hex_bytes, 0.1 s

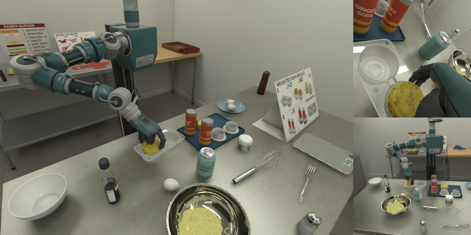R -92 494 556, -1 100 0, 96 1 -27, 68, tips 16 6 125, 24 88 125, 6 89 125, -10 43 56, -22 41 51. Base. Camera 568, 2 55 84, 100 -3 0

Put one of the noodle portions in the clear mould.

8027FF8098008008004518057F080080180C80080080C801800800800800800800800800800
